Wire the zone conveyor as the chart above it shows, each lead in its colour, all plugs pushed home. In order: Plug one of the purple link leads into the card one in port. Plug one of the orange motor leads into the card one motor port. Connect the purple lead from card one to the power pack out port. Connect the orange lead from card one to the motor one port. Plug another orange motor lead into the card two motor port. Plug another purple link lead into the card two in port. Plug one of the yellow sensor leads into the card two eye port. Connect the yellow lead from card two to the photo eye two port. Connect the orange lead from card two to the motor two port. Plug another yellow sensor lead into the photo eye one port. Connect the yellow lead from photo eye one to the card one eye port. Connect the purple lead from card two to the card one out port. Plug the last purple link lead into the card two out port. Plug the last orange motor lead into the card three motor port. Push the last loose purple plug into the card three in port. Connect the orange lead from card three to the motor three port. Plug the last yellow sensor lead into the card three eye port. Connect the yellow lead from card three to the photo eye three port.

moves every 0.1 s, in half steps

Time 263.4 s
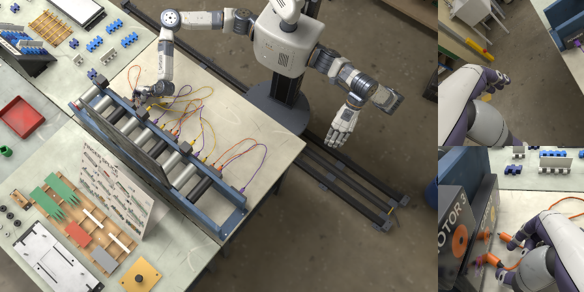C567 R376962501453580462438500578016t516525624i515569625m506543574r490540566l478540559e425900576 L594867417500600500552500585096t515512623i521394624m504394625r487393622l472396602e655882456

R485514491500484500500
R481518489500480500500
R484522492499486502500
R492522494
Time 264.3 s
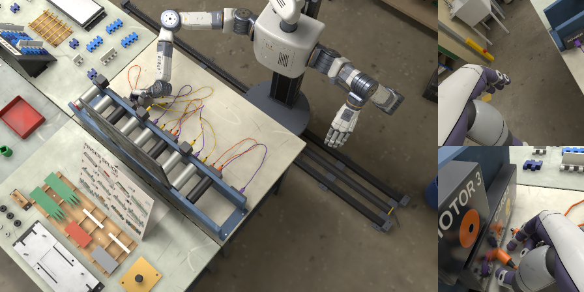C567 R373967498458580457429500570016t516525624i515569625m506543574r490540566l479539560e425902577 L594867417500600500552500585096t515512623i521394624m504394625r487393622l472396602e655882456

hold
R498500499t499504500i500495500
R496502498t499504500i500495500
Rt499504500i500495500
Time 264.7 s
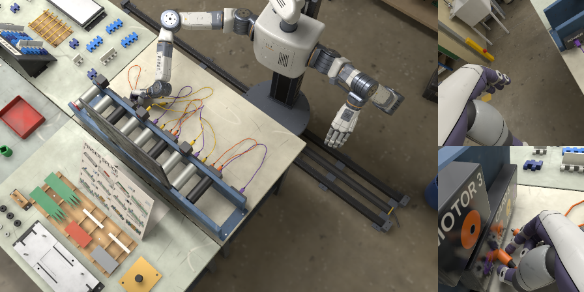C567 R372967498458580457429500570008t516530624i516562626m506543574r490540566l479539560e425902577 L594867417500600500552500585096t515512623i521394624m504394625r487393622l472396602e655882456

Rt499504500i500495500
Rt499505500i500494500
Rt500504499i501496499l500500499
Rt500509497i501491496m500500498r500500498l501501498
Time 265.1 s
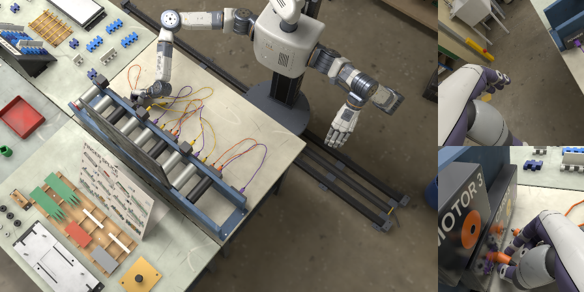C567 R372967498457579457429500570004t516532625i516559626m506543574r490540566l479539560e425902577 L594867417500600500552500585096t515512623i521394624m504394625r487393622l472396602e655882456

R500502500t500512496i502489495m500500497r500500497l501500497
R502500501t500513496i502489496r500500497l501500497
R507498508t500513496i502489496m500500497r500500497
R514498513t500508498i501493498m500500497r500500497l501500497
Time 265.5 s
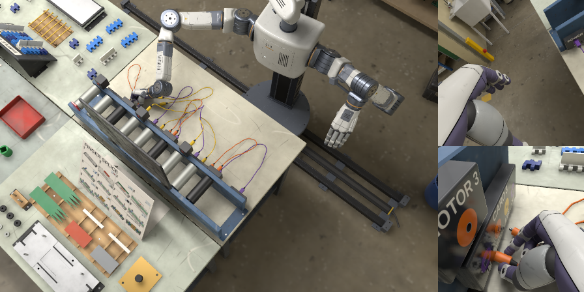C567 R373967498458580457429500570003t515533624i516558625m506544571r491540563l479539557e425902577 L594867417500600500552500585096t515512623i521394624m504394625r487393622l472396602e655882456

R519498520t500504499i500496499m500500497r500500497
R522494524t501504499m500500497r500500497l500500498
R518482533t501506498i501494498m500500497l500501498
R514470542t501505498i501495498m500500497r499501498
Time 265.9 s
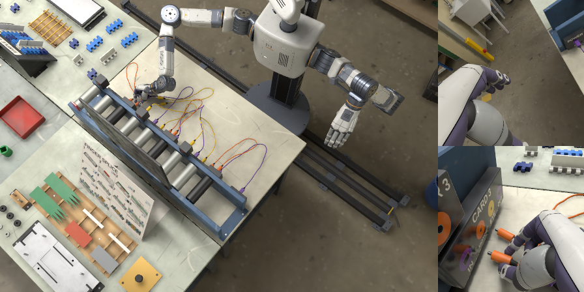C567 R378965505457580457429500570003t515533624i516558625m506544567r491540559l479540553e425902584 L594867417500600500552500585096t515512623i521394624m504394625r487393622l472396602e655882456

R509470557500492500500l500501499
R505478569500482500500t501505499r499502499
R505492580500474500500l500501500
R505502584500468500500
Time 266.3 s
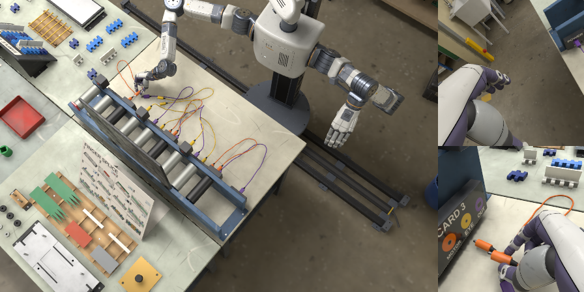C567 R379961520464580451419500559004t515533624i516558625m506544565r490541558l479541553e429904604 L594867417500600500552500585096t515512623i521394624m504394625r487393622l472396602e655882456

R506506587500464500500r500501500
R506506582497466501500i500496499
R506514567497476501500e558540589
R505524546500486500500t502506499i501495499e539530554
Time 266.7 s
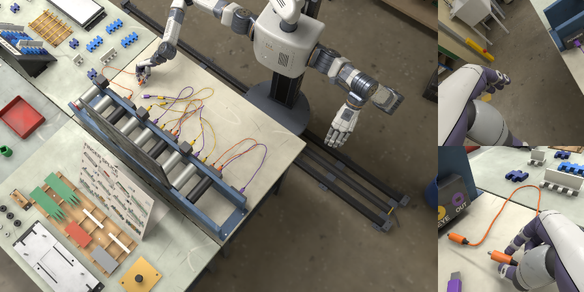C567 R381964535475579444409500541003t515533624i516559625m506544565r490542558l479541553e441912628 L594867417500600500552500585096t515512623i521394624m504394625r487393622l472396602e655882456

R503526526t502504499
R504522515t502505499
R503514508t501506498i501494498
Ri500494498
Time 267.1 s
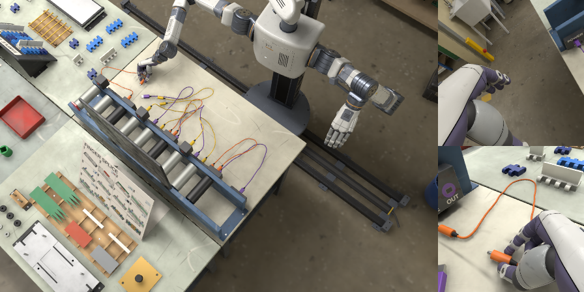C567 R382967538476580444408500540003t516533624i516559625m506544565r490542558l479541553e444915632 L594867417500600500552500585096t515512623i521394624m504394625r487393622l472396602e655882456

hold
hold
Rt501504499i501495499
Rt500501500i500498500
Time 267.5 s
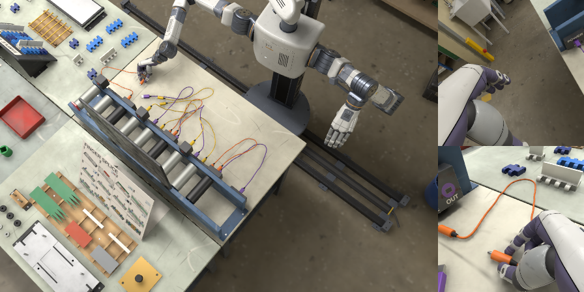C567 R381967538476579444408500540003t516533624i516559626m506544565r490542558l479541553e444915632 L594867417500600500552500585096t515512623i521394624m504394625r487393622l472396602e655882456

Rt500499500i500501500
Rt500497500i500503500
Rt500495500i499505500
Rt499491500i499510500m500500502r500500502l500498502
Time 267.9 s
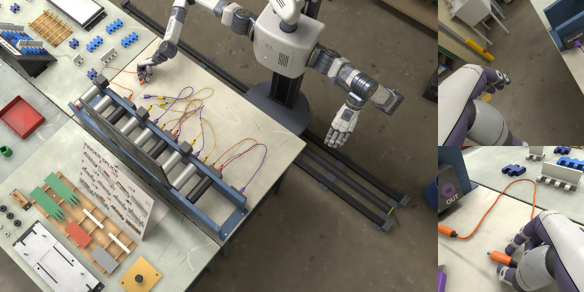C567 R381967538476579444408500540010t516529624i515563626m506544565r490542558l479541553e444915632 L594867417500600500552500585096t515512623i521394624m504394625r487393622l472396602e655882456

Rt499494500r500500504l500499504
Rm500498505
Rt500499500r500500503l500500503
Rm500499504r500500502
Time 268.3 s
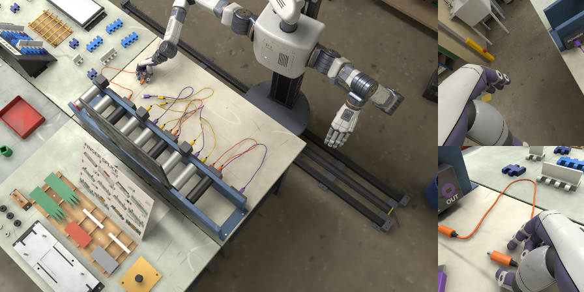C567 R381967538476579444408500540017t515524624i515570626m506542571r490542563l478540557e444915632 L594867417500600500552500585096t515512623i521394624m504394625r487393622l472396602e655882456

Rr500500502l500500502
Rm500501502r500500502
R501498503l501500501
R502490505m500501502r500499501
R505480504r500499501l501499501
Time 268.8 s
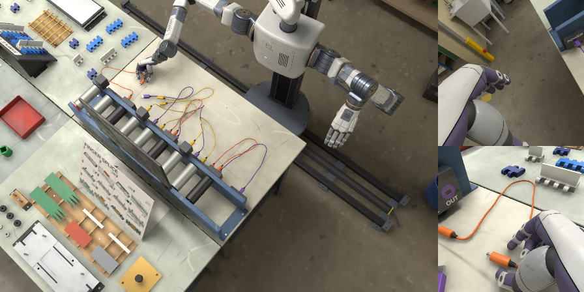C567 R382967539476579444408500540018t515523624i515571626m506543573r490541565l479540559e444915633 L594867417500600500552500585096t515512623i521394624m504394625r487393622l472396602e655882456

R502468496500502500500
R492462483500508500500m500501501
R478470458500512500500
R465484439500514500500
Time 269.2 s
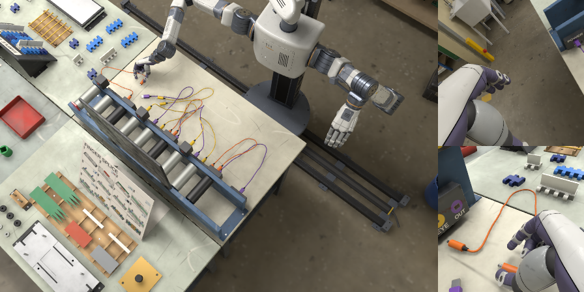C567 R379959533472579446411500545019t515523624i515571626m506543574r490541566l479539560e441913629 L594867417500600500552500585096t515512623i521394624m504394625r487393622l472396602e655882456

R460494430501514498500
R459500432501514498500
R458506438500510500500e465466415
R461514446
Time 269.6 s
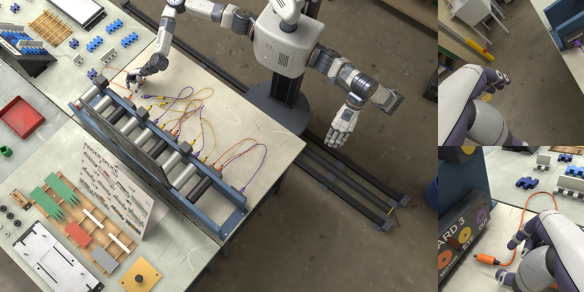C567 R370960519468580448415500553019t515523624i515571626m506544574r490541566l479539560e431905610 L594867417500600500552500585096t515512623i521394624m504394625r487393622l472396602e655882456

R471514464
R482514478
R491506491
R497500496
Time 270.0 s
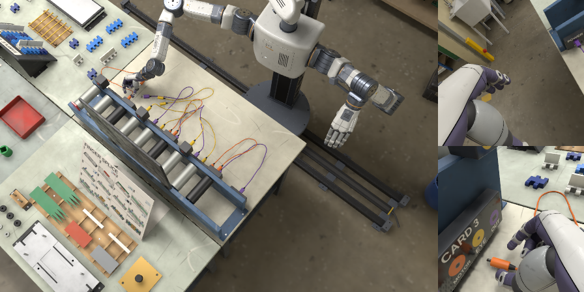C567 R366962515468580448415500553019t515523624i515571626m506544574r490541566l479539560e428903603 L594867417500600500552500585096t515512623i521394624m504394625r487393622l472396602e655882456

hold
hold
R497514496500502500500t500504500i500494500
R495526491
R496530494502502501500t500504500i500494499
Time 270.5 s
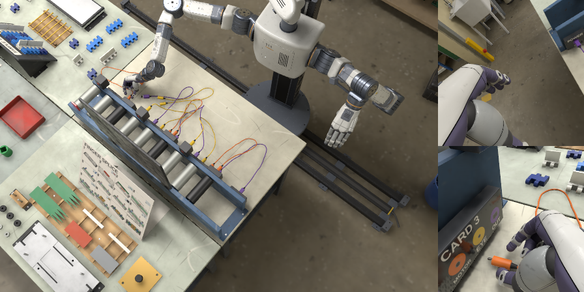C567 R366964515468580449416500554015t515525624i515568626m506544574r490541566l479539560e428903600 L594867417500600500552500585096t515512623i521394624m504394625r487393622l472396602e655882456

R499524497t500503500i501494499
R500514500t500503500i501495500
R500506500t499503500
R499506502t499504500i500496500
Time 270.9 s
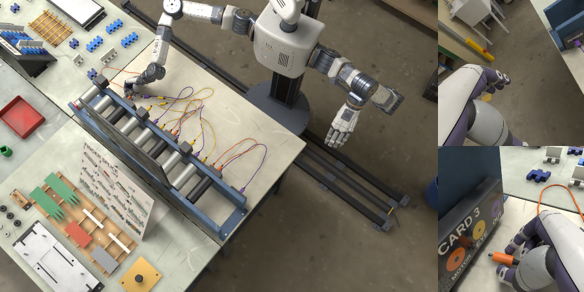C567 R365968514467580449416500554008t516529624i516561625m506544574r490541566l479539560e427904599 L594867417500600500552500585096t515512623i521394624m504394625r487393622l472396602e655882456

Rt499504500i500495500
R499508502t499504500i500495500
Rt499501500i500499500
Rt499509497i501492497m500500499r500500499l500500499
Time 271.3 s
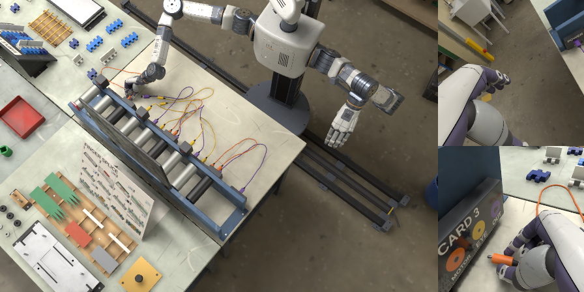C567 R365968514467579449416500554005t517531625i516558626m506544574r490541566l479539560e427904599 L594867417500600500552500585096t515512623i521394624m504394625r487393622l472396602e655882456

Rt500517494i503485493m500500497r500500497l500500497
R499504502t501522492i504480491l501500497
R500498500t500520493m500500497r500500497
R498488499t500520493i500480491m500500497r500500497l501501497
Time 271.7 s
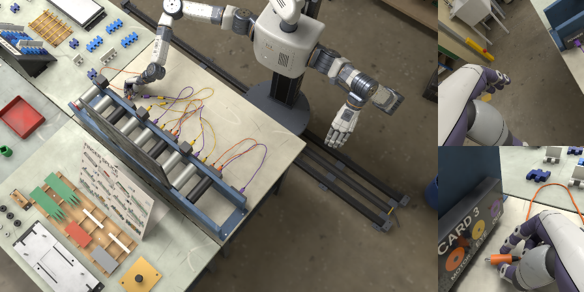C567 R365968514467580449416500554001t517533624i523556625m506544571r490541563l479539557e427904599 L594867417500600500552500585096t515512623i521394624m504394625r487393622l472396602e655882456

R503476499t503516495i494484493m500500497
R519466498500508500500t503506498i495493497m500500497r500500497l500500498
R535458488500518500500t503502500i498497499m500500497r500500497l500500498
R542462476503524499500t503504499i499495498m500500497r500501498
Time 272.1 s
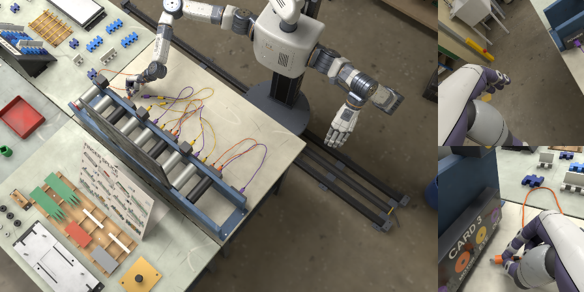C567 R369961513464580451419500559000t512541622i518550623m506544567r490540559l479539554e427902599 L593867417500600500552500585096t515512623i521394624m504394625r487393622l472396602e655882456

R539472468504524497500t503498503i499503503m500500507r500500507l500500506e491474443
R519486469501516498500t503499502
R499494475t503501502i500500501
R493500488500502500500t501504500m500500502
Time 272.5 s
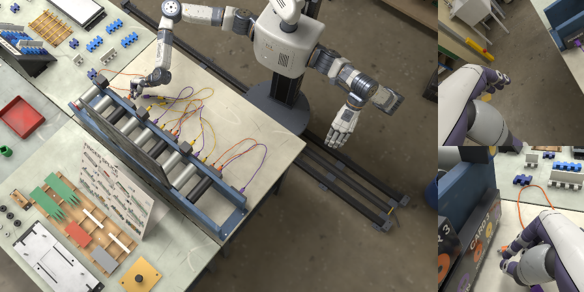C567 R373957507459581457427500568000t515539624i517552626m506544574r490540566l479539559e426899589 L594867417500600500552500585096t515512623i521394624m504394625r487393622l472396602e655882456

Rt500502500i500496499
Rt501510496i501488496m500500498r500500498l500500499
Rt501506498i501492498m500500497r500500497l501500497
R499500502500498500500t501503499i501496499l501500498
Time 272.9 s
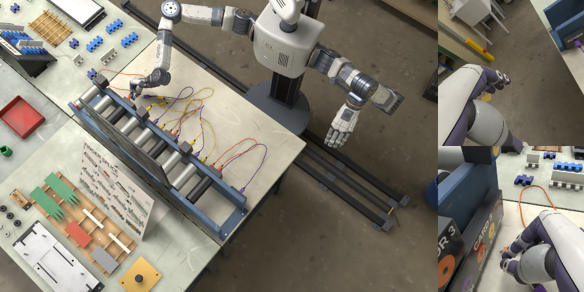C567 R373957507459581457427500569000t515540624i517550625m506544572r490540564l479539558e426899588 L594867417500600500552500585096t515512623i521394624m504394625r487393622l472396602e655882456

R496502505500494500500t501497500i500505501m500499500r499500500
R492502512500488500500t500488500i498518502m500500502r500500502l500500502
R488504521500478500500t500485500i498515500m500500503r500500502
R484506525497470501500i498517499r500500502
